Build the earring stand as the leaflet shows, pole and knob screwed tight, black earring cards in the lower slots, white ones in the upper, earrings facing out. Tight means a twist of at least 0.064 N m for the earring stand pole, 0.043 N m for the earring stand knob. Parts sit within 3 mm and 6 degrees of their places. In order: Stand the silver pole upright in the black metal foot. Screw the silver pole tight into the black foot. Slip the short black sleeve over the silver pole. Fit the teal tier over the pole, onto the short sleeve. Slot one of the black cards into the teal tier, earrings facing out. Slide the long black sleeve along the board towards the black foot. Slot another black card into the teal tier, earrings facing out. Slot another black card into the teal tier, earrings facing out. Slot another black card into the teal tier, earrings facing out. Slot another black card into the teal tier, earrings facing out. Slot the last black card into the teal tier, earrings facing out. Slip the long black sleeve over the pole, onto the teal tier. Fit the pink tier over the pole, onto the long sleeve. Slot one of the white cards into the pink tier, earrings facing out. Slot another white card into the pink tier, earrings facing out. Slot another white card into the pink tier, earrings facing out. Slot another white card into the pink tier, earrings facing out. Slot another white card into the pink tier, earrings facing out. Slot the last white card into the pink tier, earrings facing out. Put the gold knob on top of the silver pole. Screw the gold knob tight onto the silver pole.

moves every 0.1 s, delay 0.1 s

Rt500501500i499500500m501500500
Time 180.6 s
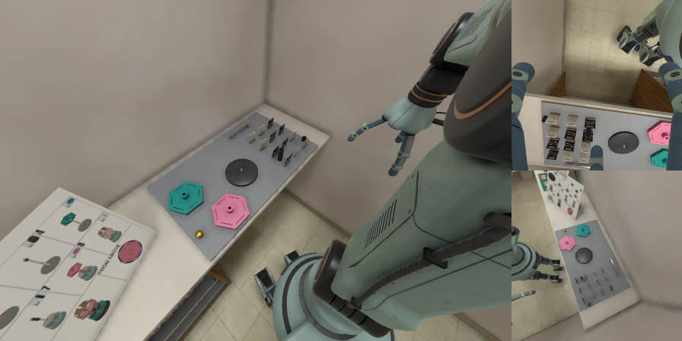C554 R591592334500600499412500453142t500418647i571541647m429541647e541509266

Rt500512500i490494500m510494500
R501500501
Rt500511500i491495500m509495500
Rt500507499i491495499m509495499
Rt500506500i491495500m509495500
Rt500505500i491495500m509495500
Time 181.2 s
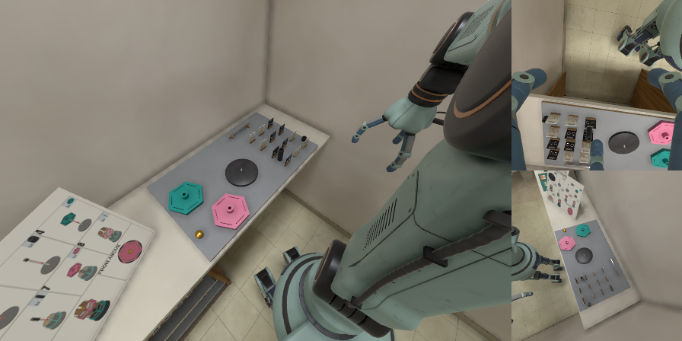C554 R591592334500600499412500453117t500433647i557533647m443533647e542509266

Rt500506500i490494500m510494500
Rt500507500i490494500m510494500
Rt500508500i490494500m510494500 B502495500
Rt500508500i490494500m510494500 B504488500
Rt500508500i490494500m510494500 B507481500
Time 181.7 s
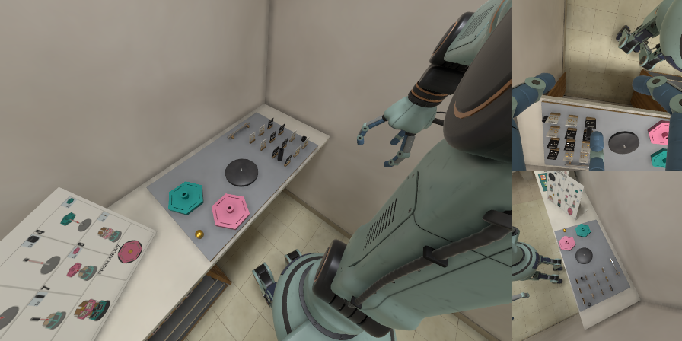C554 R591592334500600500412500453088t500443647i543525647m457525647e543509268

Rt500508500i490494500m510494500 B510475500
Rt500508500i489494500m511494500 B511470500
Rt500511500i489494500m511494500 B511469500
Rt500512500i495497500m505497500 B512468500
Rt500512500i495497500m505497500 B511471500
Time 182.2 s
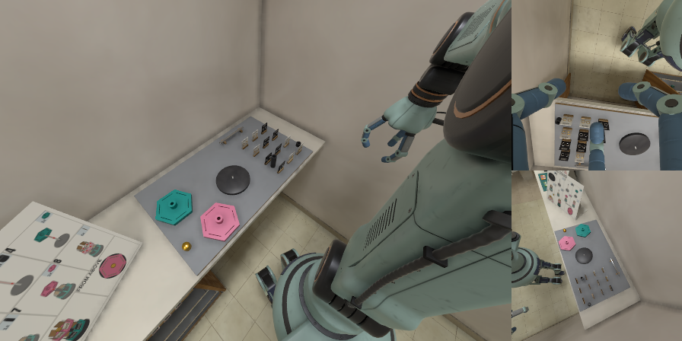C554 R591592334500600499412500453057t500457647i528516647m472516647e543509268

Rt500512500i497498500m503498500 B510474500
Rt500503499i494496498m506496498 B508479500
Rt500510497i484491494m516491494 B505486500
Rt500504499i496498499m504498499 B502494500
Rt500510498i491495497m509495497
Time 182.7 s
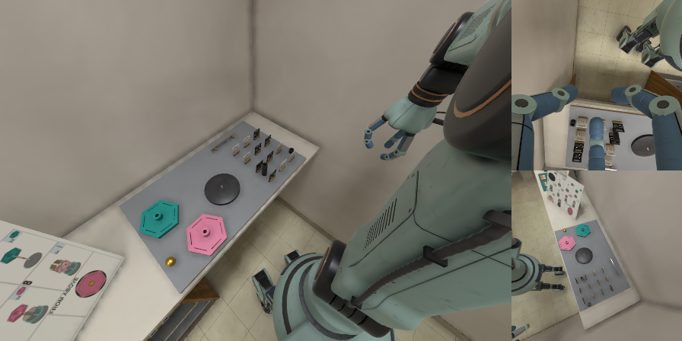C554 R591593334500600499412499453031t500471645i518510644m482510644e541509266

Rt500500502i508505503m492505503
hold
hold
hold
hold
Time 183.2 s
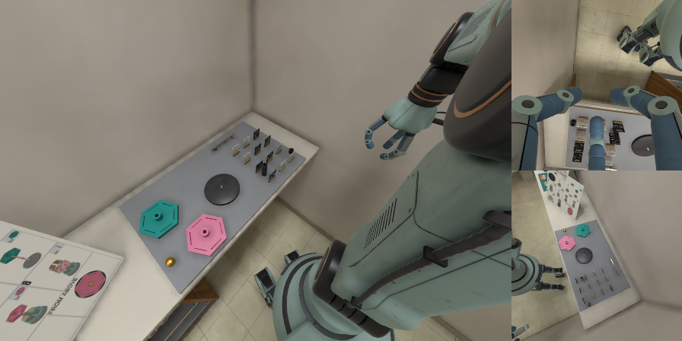C554 R591592334500600499412500453038t500473647i523514646m477514646e542509266

R491500505500498500500
R480502512500496500500
R467508519500494500500
R457514525500492500500
R452517528501491501500
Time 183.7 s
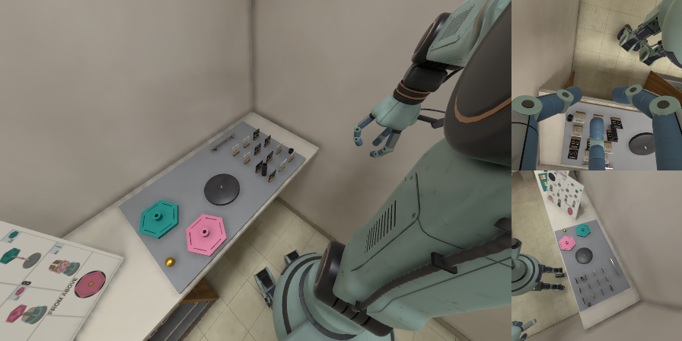C554 R580595340500600499415500447039t500472647i524514646m476514646e542509267

R450519529501490501500
R450519529501490501500
R451519529501490501500
R450519529500491501500
R450519529500491501500
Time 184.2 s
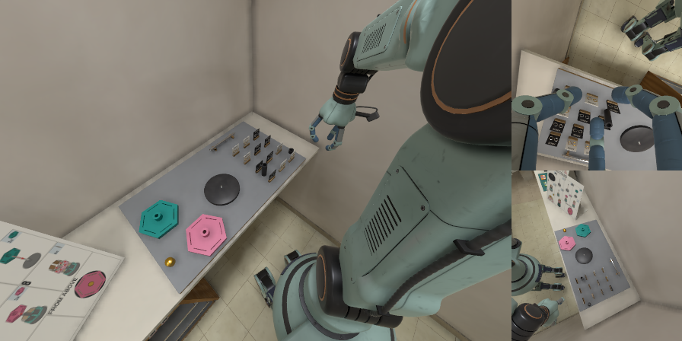C554 R554605356501600499427500432039t500472647i524514646m476514646e543511278

R450519529501490501500
R450518529501490501500
R451518529501491501500
R451519529501491502500
R451520529501490502500
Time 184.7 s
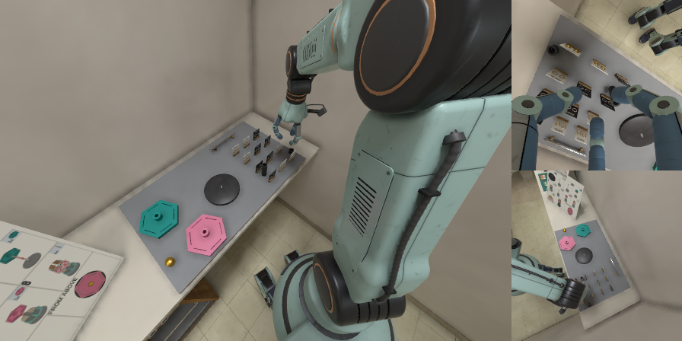C554 R526615371501600499440500420039t500472647i524514646m476514646e537518295

R450520529501490501500
R451519529501490501500
R450520529501490501500
R450520529501491501500
R450519530501491501500
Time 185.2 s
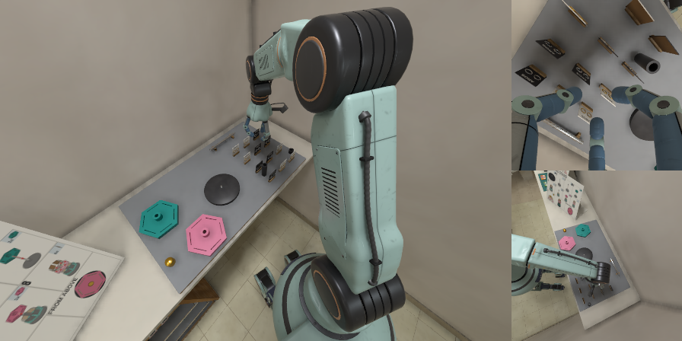C554 R499626387501600499456500410039t500472647i524514646m476514646e525532313

R451518529501490501500
R451519529501490501500
R451519530501490501500
R452520529501491501500
R460520524501492501500
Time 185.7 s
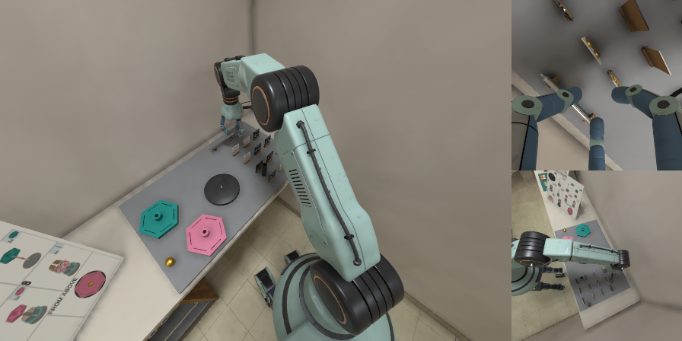C554 R472636402500600499473500404039t500472647i524514646m476514646e509559328

R469520519501494501500
R482519512500496500500
R492516505500498500500
R498508502
hold
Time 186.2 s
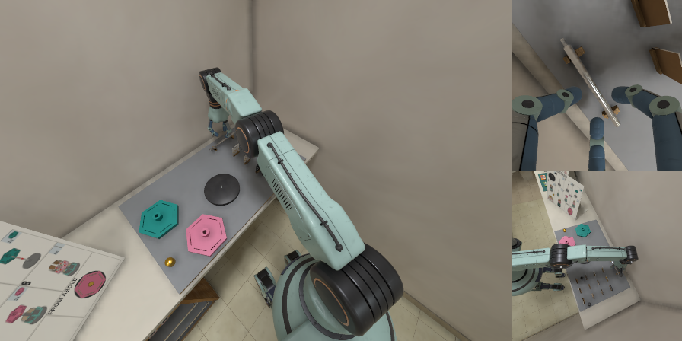C554 R460645409501600500481500402039t500472647i524514646m476514646e503579334

hold
hold
R496505498
R492511497
R493516497
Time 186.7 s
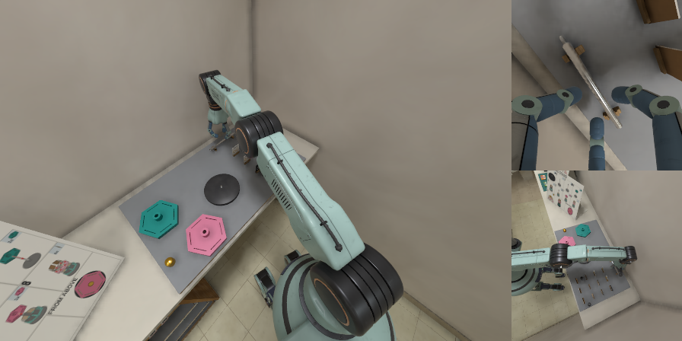C554 R459647408500600500481500402039t500472647i524514646m476514646e502580334

R496519499
R499517500
R500513500
R500510500
R500509500
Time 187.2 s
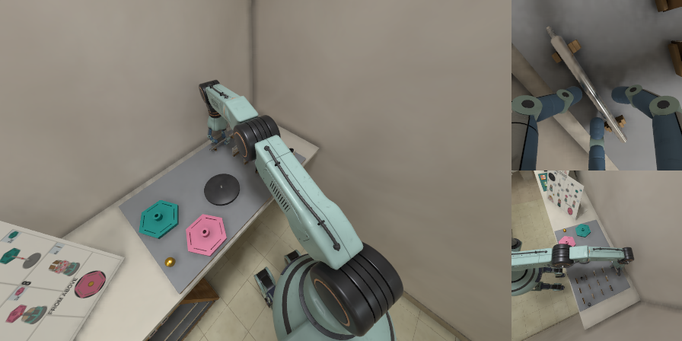C554 R458656408500600500481500402039t500472647i524514646m476514646e502583334

hold
hold
R500500500
hold
Ri497498501
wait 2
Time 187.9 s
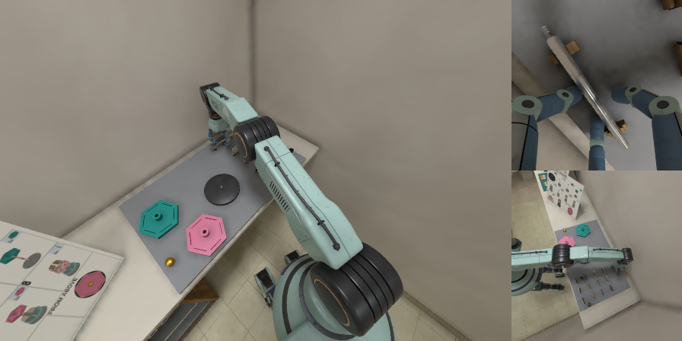C554 R458657408500600500481500402038t500472647i522513647m476514646e502583334

Ri497498501
Ri497498501
hold
Ri497498500
Ri496498500
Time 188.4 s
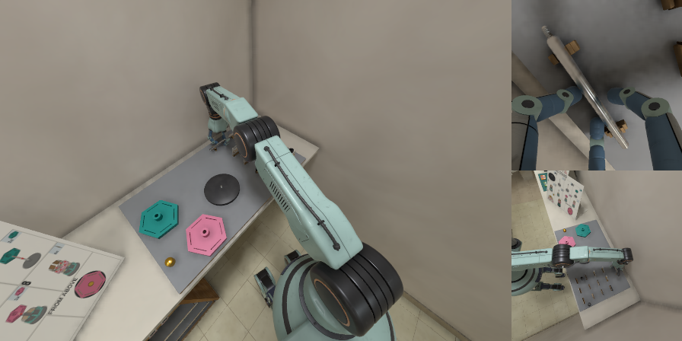C554 R458657408500600500481500402035t500472647i519511648m476514646e502583334

Ri496498499
Ri496497499
Ri495497499
hold
Ri495498499
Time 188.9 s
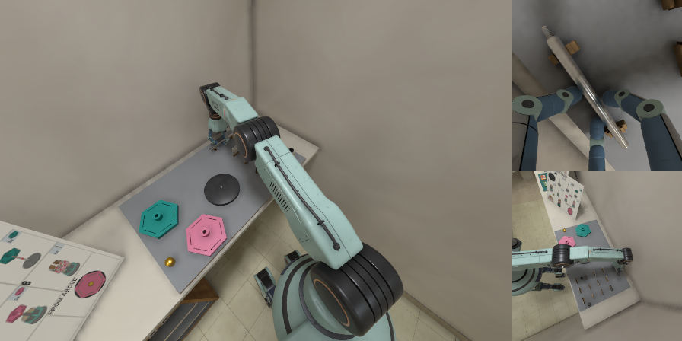C554 R458657408500600500481500402031t500472647i513507647m476514646e502583334

Ri495497498
Ri495497498
Ri494497497
hold
hold
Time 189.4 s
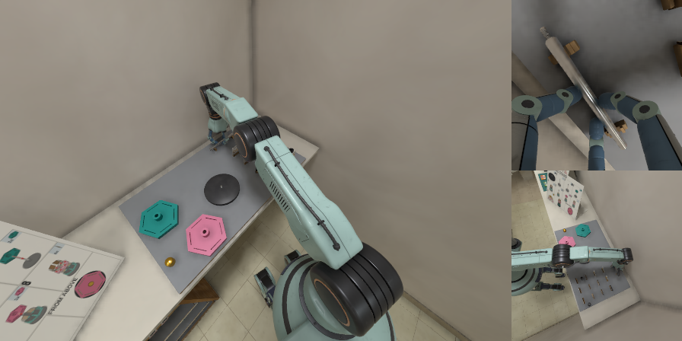C554 R458657408500600500481500402029t500472647i509506646m475514647e502583334

Ri497498499m501501500
R500499500
R500494500
R500488500
R500483496503499499500
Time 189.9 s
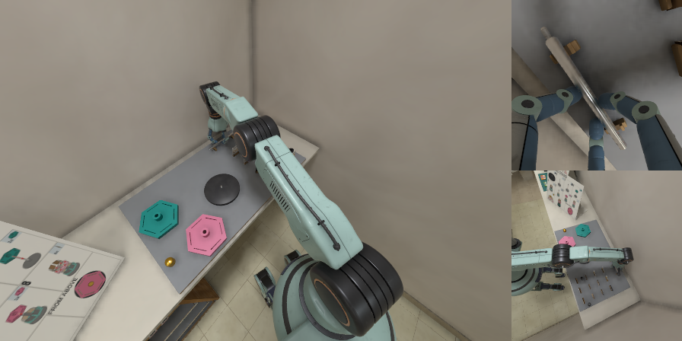C554 R458654408500600500481500402029t500472647i510506647m475514647e502582334

R501480490506498498500
R502480481511497497500
R502483473515495496500
R503484469517494495500
R504484464520494493500
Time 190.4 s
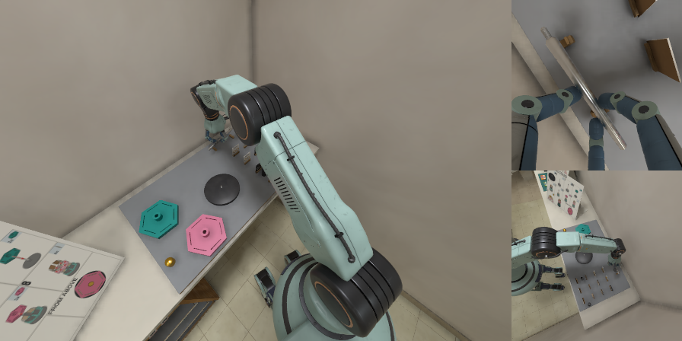C554 R459645398505597523489523403029t500472647i510505647m475514647e503550319

R505483456524493491500
R505483450527492489500
R505484448528492487500
R505486448528492486500
R505487447530493484500
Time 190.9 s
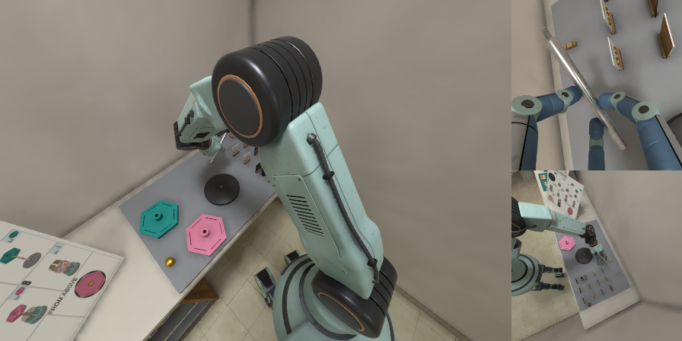C554 R462635372515572568512567427029t500472647i509506647m475514647e504529295

R505487443534494483500
R505488444534495482500
R505491444534496481500
R505496451530498483500
R504501461524500486500
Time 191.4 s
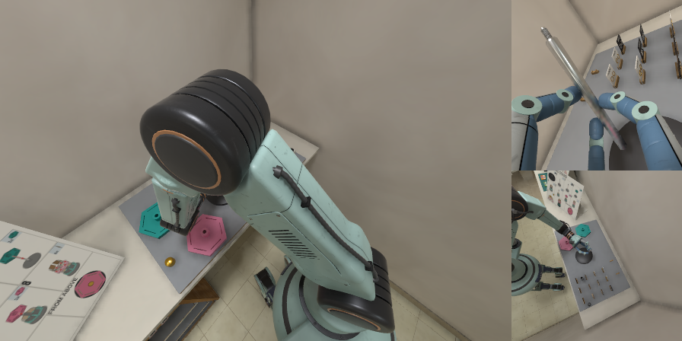C554 R465628344519516597542588477029t500472647i509506647m475514647e486537282

R503506476515501490500
R502509490507501495500
R502508498503501498500
R501505500
R500502500
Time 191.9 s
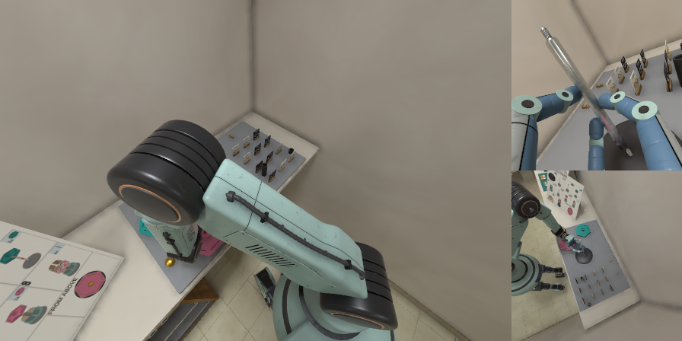C554 R466631337520500598549587490029t500472647i509506647m475514647e477547279

R500501500500501500500
hold
hold
R500503501
R500507502501500499500
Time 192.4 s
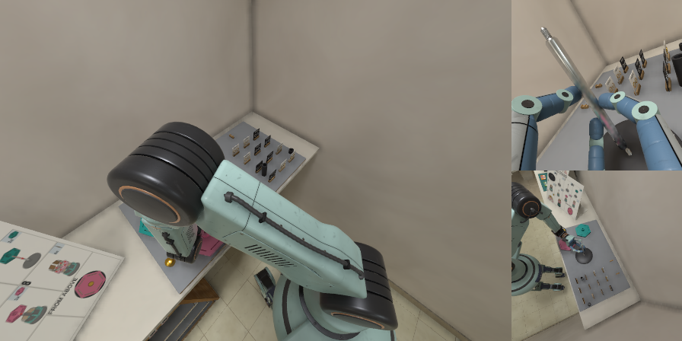C554 R466631337521500598549587490029t500472647i509506647m475514647e476548280

R500508503
R500508503500500499500
R500506501
R500504500
R500504500
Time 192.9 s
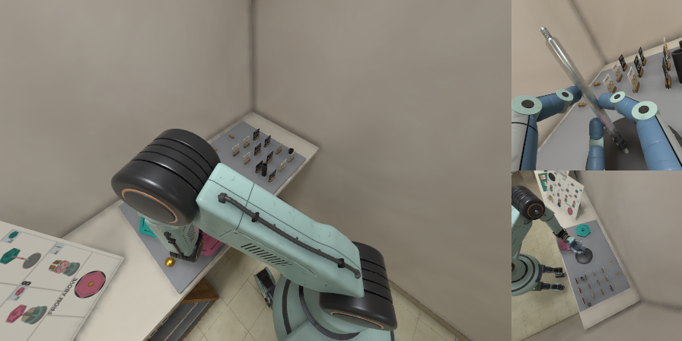C554 R466635338521499598550586490029t500472647i509506647m475514647e474551281

R500504500
R500504500
R500503500
R500503500
hold
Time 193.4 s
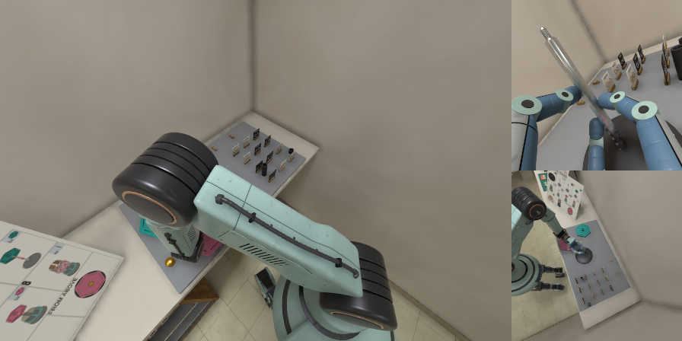C554 R466637338521499598550586490029t500472647i510505647m475514647e473553281

hold
R500501500
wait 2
R499500501i497499499
Ri499500500m500501500
R498500500t500499500i501501500m499500500
R498500501t500496500i503502500m497502500
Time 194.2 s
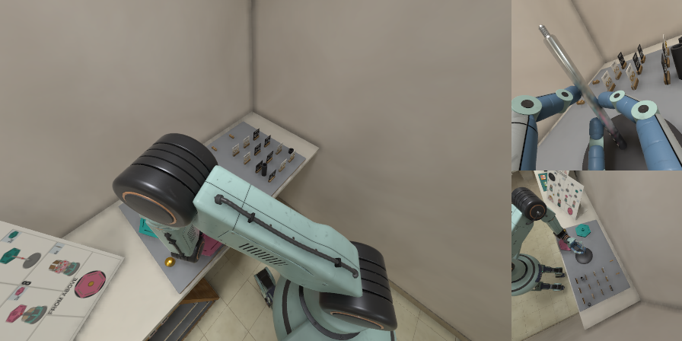C554 R466637338521499598550586490030t500472647i511505647m475514647e473553281

R498500501t500494500i504502499m495503500
Rt500497500i515510499m497502500
R498500500t500501500i517511499m501500500
R498500499i513509500
R496500491i505503500
